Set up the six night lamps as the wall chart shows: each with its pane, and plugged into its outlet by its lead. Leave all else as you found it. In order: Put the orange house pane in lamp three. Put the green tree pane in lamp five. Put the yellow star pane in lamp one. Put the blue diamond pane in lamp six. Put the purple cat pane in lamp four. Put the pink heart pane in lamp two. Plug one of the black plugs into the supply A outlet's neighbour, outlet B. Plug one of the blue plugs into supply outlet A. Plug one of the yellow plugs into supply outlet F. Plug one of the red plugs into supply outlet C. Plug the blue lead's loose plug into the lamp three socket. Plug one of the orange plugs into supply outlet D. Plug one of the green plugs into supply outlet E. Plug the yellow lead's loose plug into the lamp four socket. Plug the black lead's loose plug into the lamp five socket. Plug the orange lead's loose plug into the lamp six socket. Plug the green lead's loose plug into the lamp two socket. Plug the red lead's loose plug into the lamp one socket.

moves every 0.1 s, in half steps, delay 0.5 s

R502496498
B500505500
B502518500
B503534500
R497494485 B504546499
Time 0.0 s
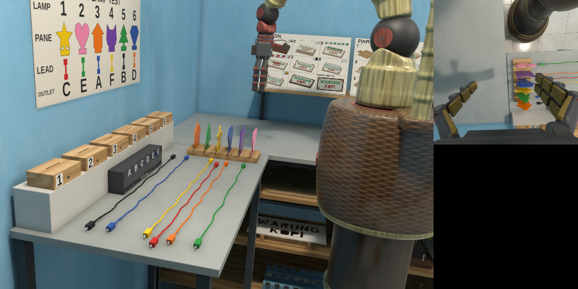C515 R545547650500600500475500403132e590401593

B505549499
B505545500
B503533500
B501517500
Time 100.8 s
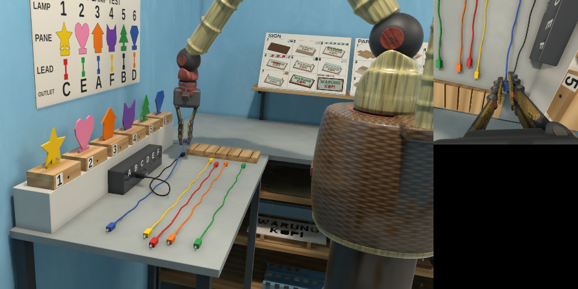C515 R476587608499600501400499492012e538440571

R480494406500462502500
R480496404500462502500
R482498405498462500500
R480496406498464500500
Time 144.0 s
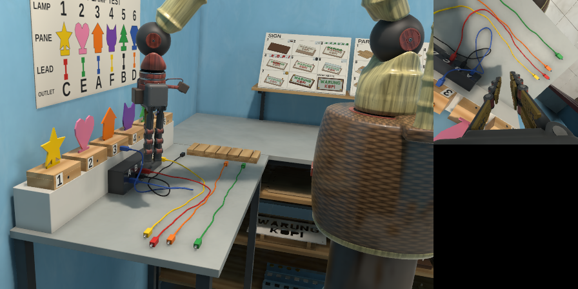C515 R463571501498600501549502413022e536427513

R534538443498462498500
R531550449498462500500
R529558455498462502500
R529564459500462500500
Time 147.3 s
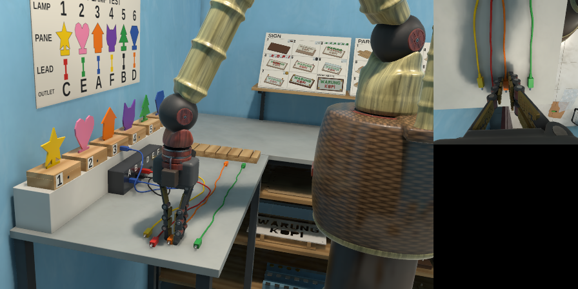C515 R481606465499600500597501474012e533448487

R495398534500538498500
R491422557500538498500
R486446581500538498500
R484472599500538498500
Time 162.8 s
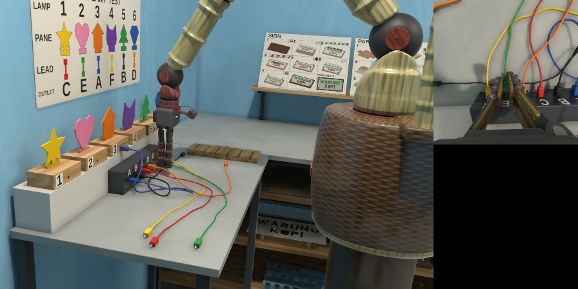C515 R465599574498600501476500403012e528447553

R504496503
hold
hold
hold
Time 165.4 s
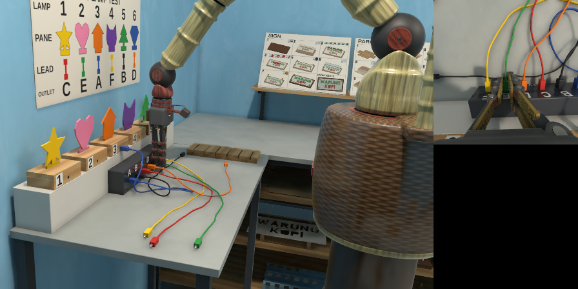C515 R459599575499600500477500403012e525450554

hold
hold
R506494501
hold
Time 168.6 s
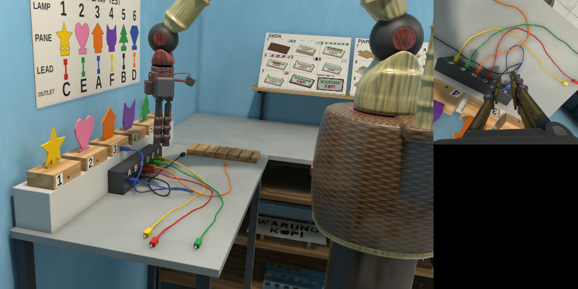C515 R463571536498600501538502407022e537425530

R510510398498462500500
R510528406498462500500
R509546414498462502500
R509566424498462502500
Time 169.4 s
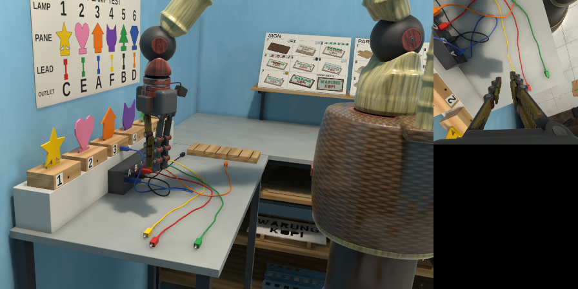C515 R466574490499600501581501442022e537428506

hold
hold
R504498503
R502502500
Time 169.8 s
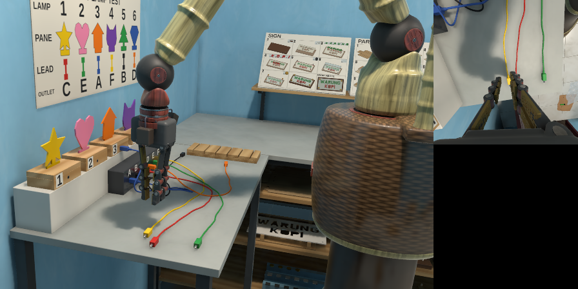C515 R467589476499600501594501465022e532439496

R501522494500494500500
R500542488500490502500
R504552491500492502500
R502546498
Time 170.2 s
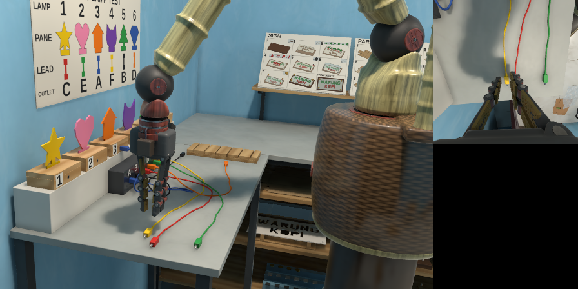C515 R467593473498600500596501470022e531441495

R502532502
R502520502
R504508501
R504506501500500500478
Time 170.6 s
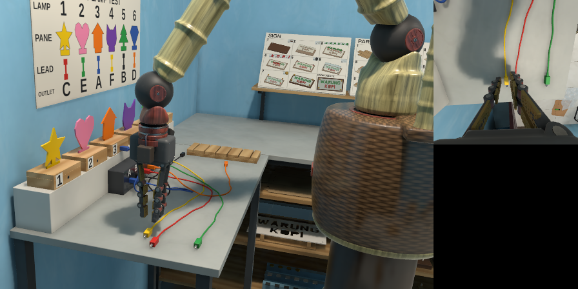C515 R467598472498600500597502474022e529445493

hold
hold
hold
hold
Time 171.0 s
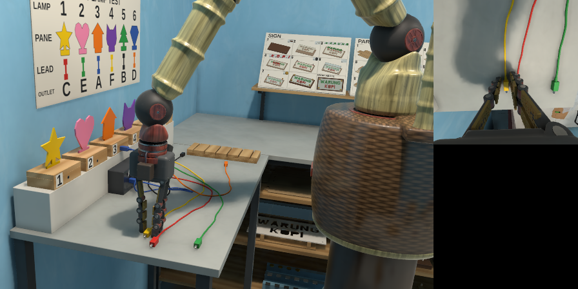C515 R467606472498600500597502475022e527451492

hold
hold
hold
hold
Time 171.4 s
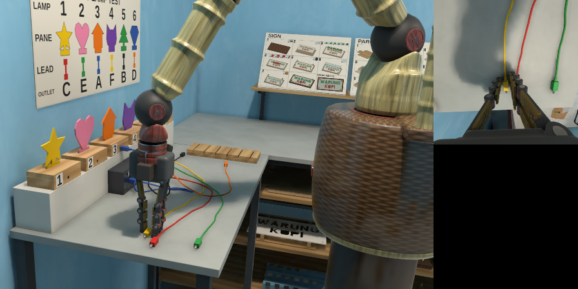C515 R467606471499600500597501475018e527452492

hold
R500472510500506502500
R500440520500514502500
R499408535500526502500
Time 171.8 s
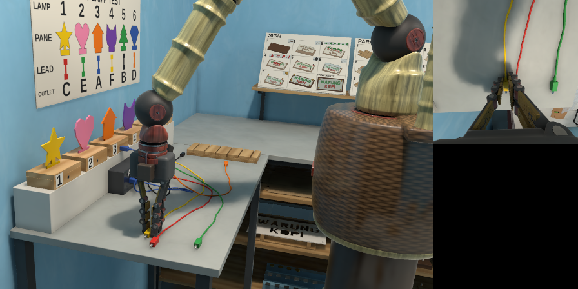C515 R468606471499600500597501475012e527452492

R502398549500534500500
R497398556500538500500
R494406560500540498500
R493422566501540496500
R491438576501540496500
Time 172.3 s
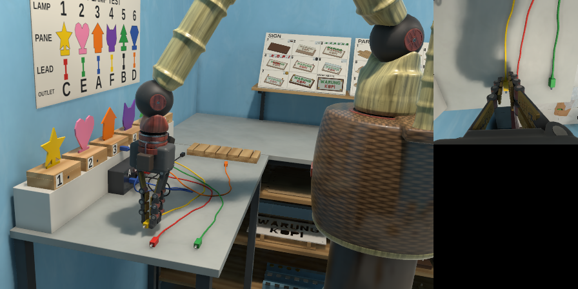C515 R467599474498600500595502469012e529447494

R491458588500540498500
R488472600500540500500
R489486608500540500500
R488494610502540500500
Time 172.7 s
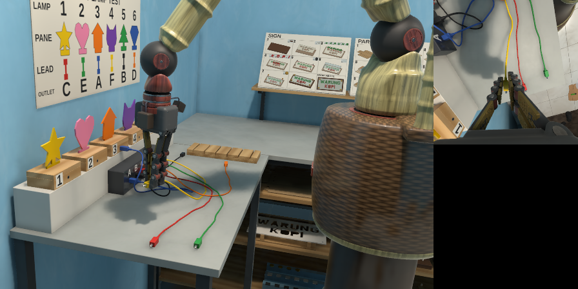C515 R466579486497600500583502444012e535432502

R486496611502540500500
R486496611502540500500
R486496611502540500500
R488498610502540500500
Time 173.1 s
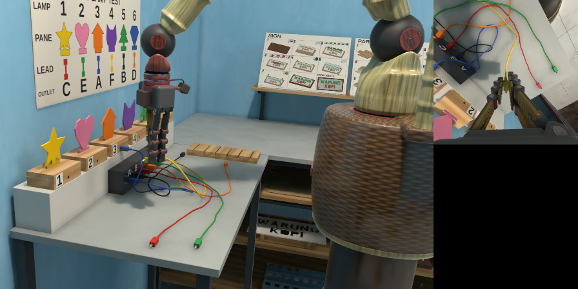C515 R464571505498600499563501422012e537426513

R488498610500538500500
R488496610500538500500
R486498611502540500500
R486500611502540500500
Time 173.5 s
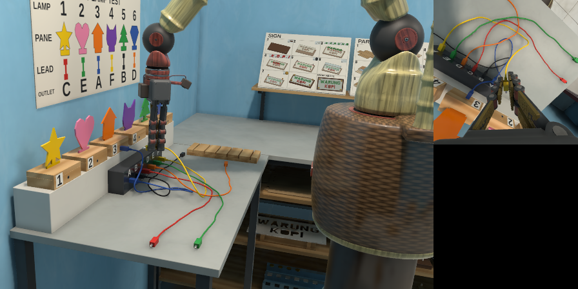C515 R461571528498600500537501407012e536426525

R487510607502540502500
R487520597502538502500
R482532572502528500500
R477536544502516500500
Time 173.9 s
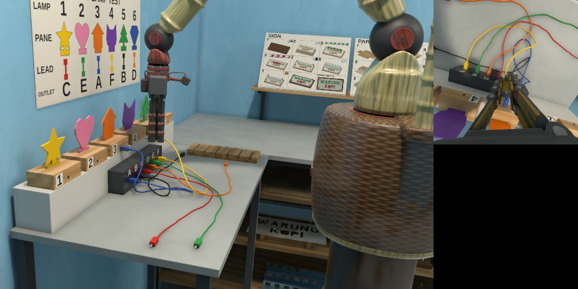C515 R458571555499600500506500400012e534429540

R484526519
R495508505502502502500
hold
hold
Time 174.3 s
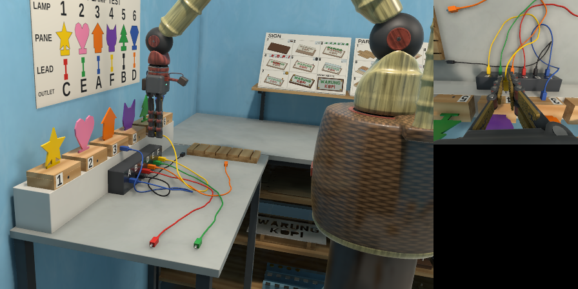C515 R456575573499600500481500402012e532434549

hold
hold
hold
hold
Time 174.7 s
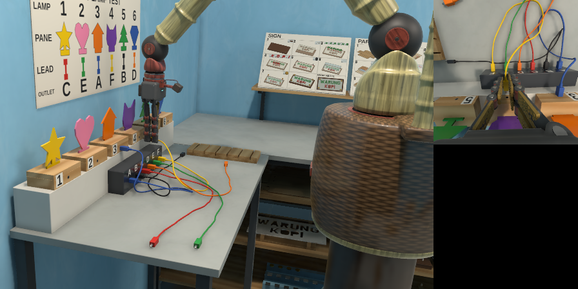C515 R452579577498600501476501403012e529440552

R502496498
hold
hold
hold
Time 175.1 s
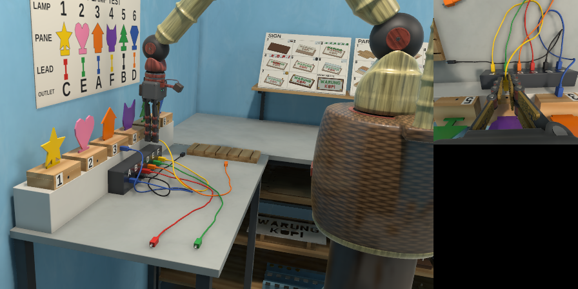C515 R453579577498600501476501403012e529440552

R493496503
R487496504
R485496503
R489496504
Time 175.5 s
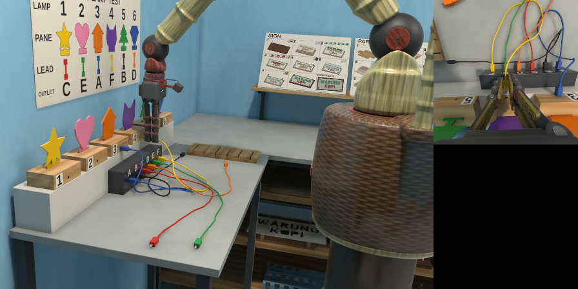C515 R452579577498600501477501403012e529440552

R489494504
R489496504
R485496505
R483496505
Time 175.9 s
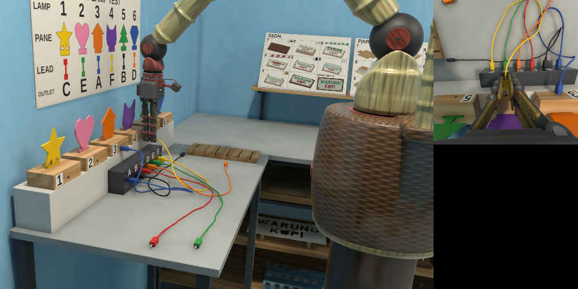C515 R450579578499600501477501403012e528441552

R480496506
R480496506
hold
hold
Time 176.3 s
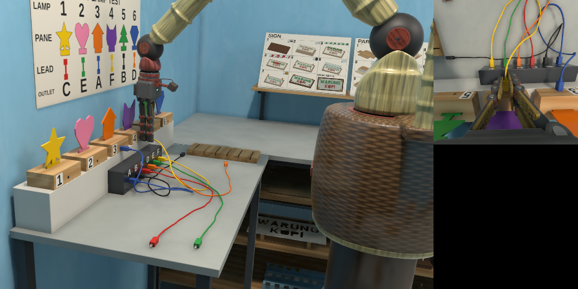C515 R448579578499600501477501403012e527443553

R491496504
R495496503
R500496502
R502496500
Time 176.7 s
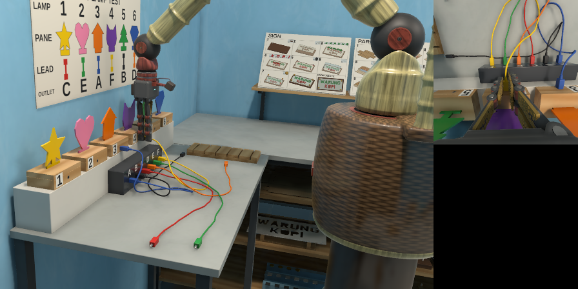C515 R447579578500600501477501403012e525445553

R504496501
hold
hold
R502496500500500502514
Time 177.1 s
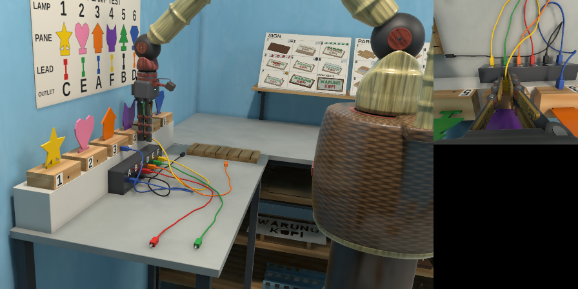C515 R447579578499600501477501403012e525445553

R502496500500500500510
hold
hold
R504496501
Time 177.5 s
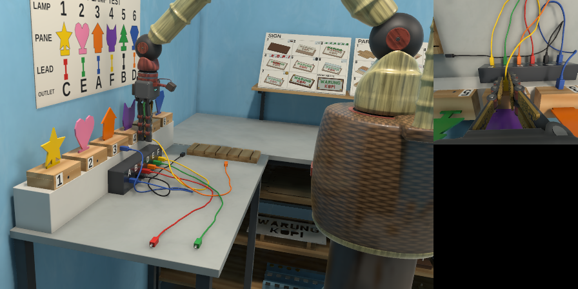C515 R447579578499600501477501403012e526444553

hold
hold
hold
R511470504500506502500
R520448512498512502500
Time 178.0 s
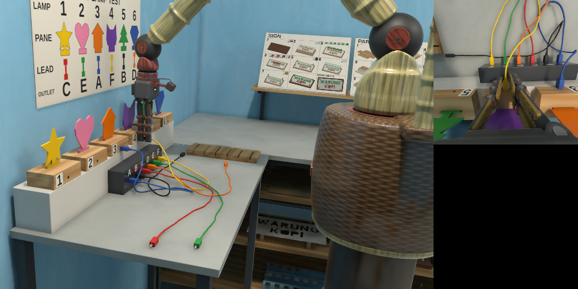C515 R447579578499600501477501403021e526444553

R527450526498524500500
R534474535498534498500
R530490545500540500500
R527494548500540500500
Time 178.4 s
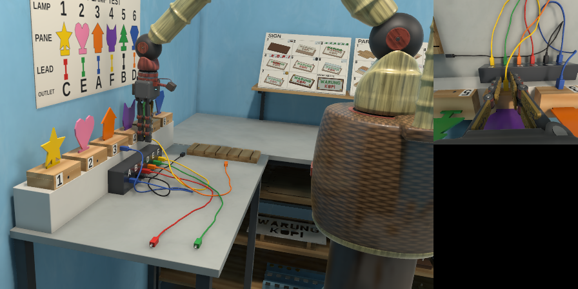C515 R447579578499600501476501403022e527442553

R528496546500540500500
R527494548500540500500
R527496548500540500500
R527496548500540498500
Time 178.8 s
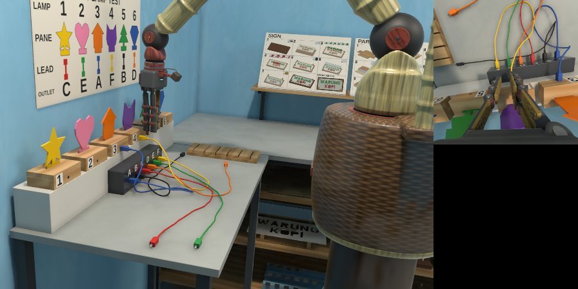C515 R452571583498600501461500408022e531437555

R526500546500540498500
R522504543500540500500
R522510541500540500500
R523514539500540500500
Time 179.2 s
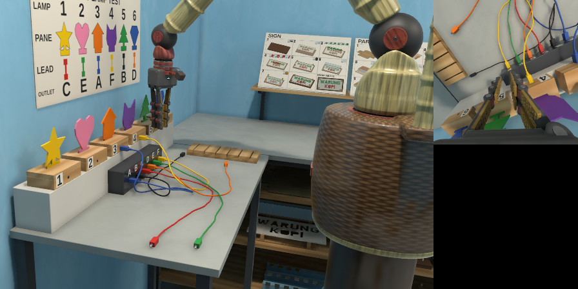C515 R458571593498600501436499423022e534435560

R521520537502540500500
R520526533502540500500
R519532528500538500500
R519534528500538500500
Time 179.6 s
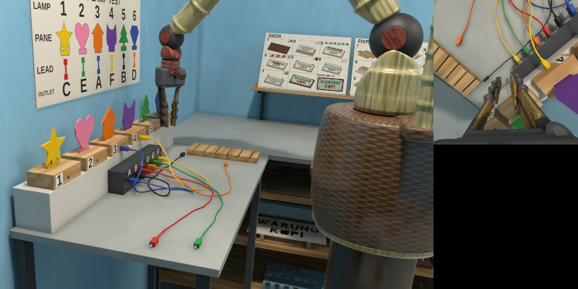C515 R463572603499600501416500445022e536436565

R517536528500540500500
R518540524500540500500
R518542524502540500500
R516540522502538500500
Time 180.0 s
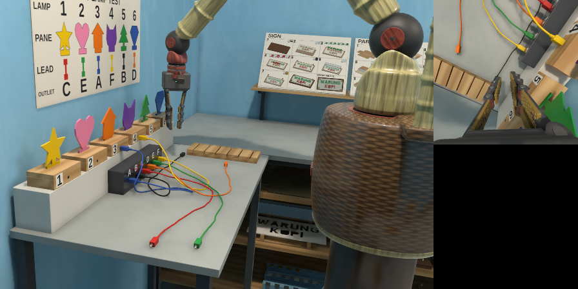C515 R467576611499600501404499472022e537439570

R511530518502530502500
R510520512500522502500
R507508505500512500500
hold
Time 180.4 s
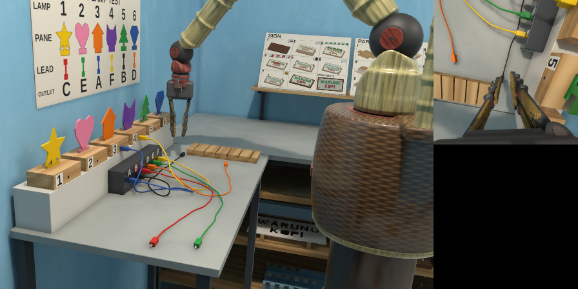C515 R470585617500600500400500501022e536445575

R501496496502500500500
hold
hold
hold
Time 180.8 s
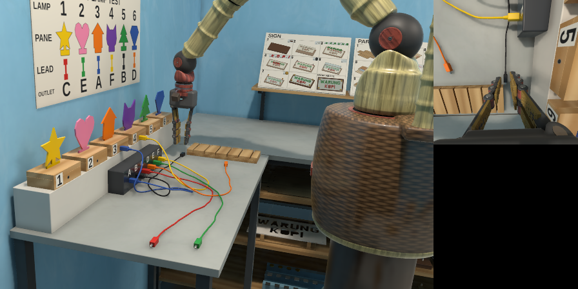C515 R473593621499600500403499524022e536450578

hold
hold
hold
hold
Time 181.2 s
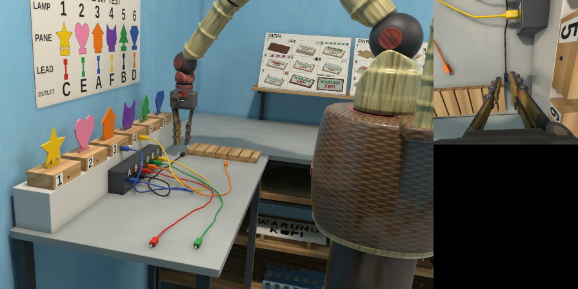C515 R473593621499600501403499525022e536450578

R501520496
R501544496
R503554496498498500500
R500542500
R502530498
R503520496
R500506498
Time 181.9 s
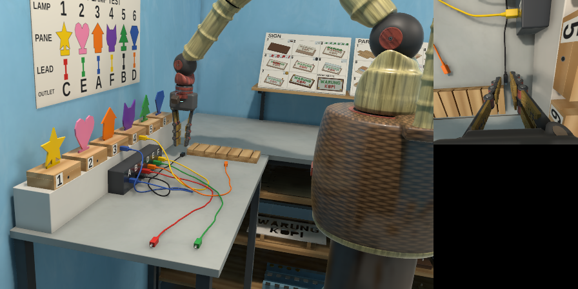C515 R473596621500600501403499525022e535451579

R500502498502500500490
R500502498500500500490
R500502498500500500490
hold
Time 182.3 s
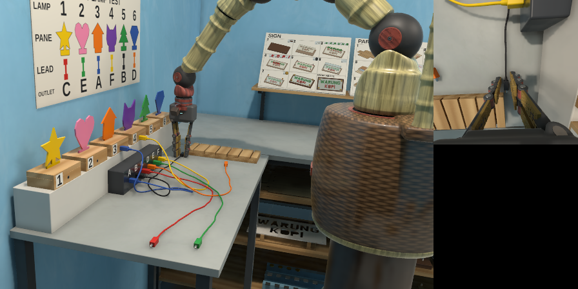C515 R473605621500600500403500524022e533459580

R503502496500500500480
hold
hold
hold
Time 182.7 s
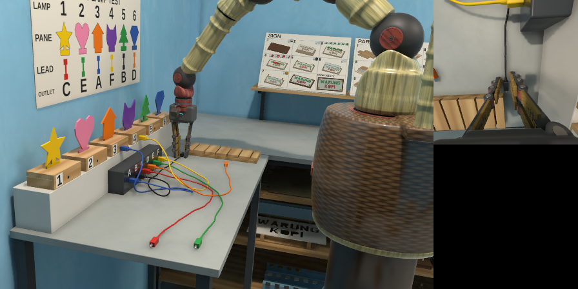C515 R473606621500600500403500524022e533460581

R505500497
hold
hold
hold
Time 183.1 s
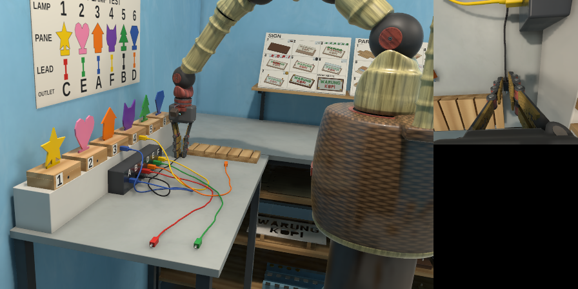C515 R472606622500600500403500524013e533460581

R503478496500494500500
R501458494500484500500
R497448493502472500500
R498456491500464500500
R498464491500462500500
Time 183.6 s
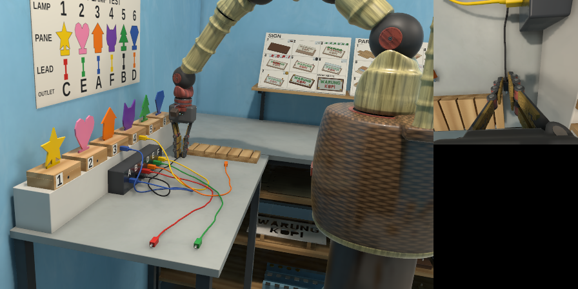C515 R472606622500600500403500524012e533460581

R497466495500460500500
R499466496500460500500
R499464494500460500500
R500464492500462500500
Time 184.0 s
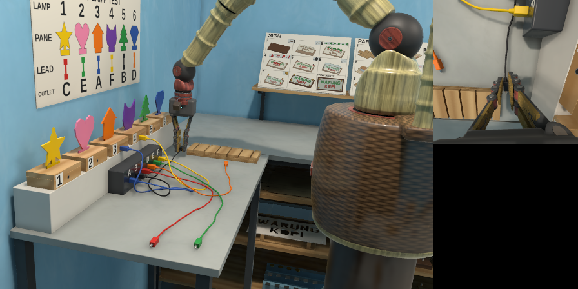C515 R472598620499600501400499506012e534454579

R498464491500462498500
R498464491500460498500
R498466491500460500500
R497466493500460500500
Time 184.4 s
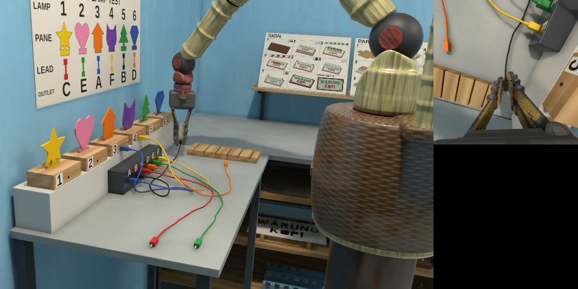C515 R471592620499600501402499481012e535450578

R498466491500462500500
R498470489500462500500
R496470489500460500500
R494472489500460500500
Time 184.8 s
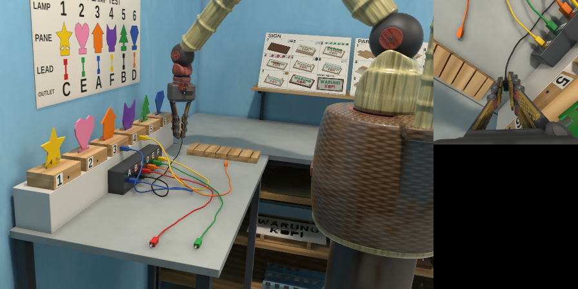C515 R471585619500600501411500454012e536446576

R493476486500462500500
R489484482500462500500
R484490476500460500500
R483496472500460500500
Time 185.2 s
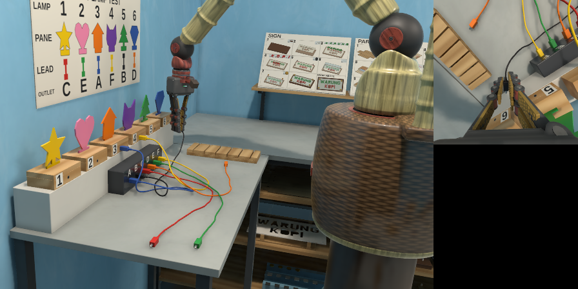C515 R470579617499600501428500430012e538442574

R481500474500462500500
R477508481500470502500
R473516491500480502500
R483514495
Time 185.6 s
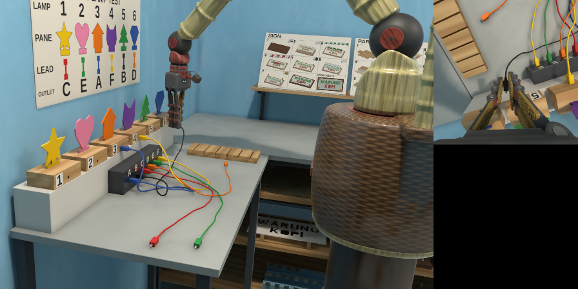C515 R467576614499600500451500413012e538439572

R495504497502496500500
R502496498
hold
hold
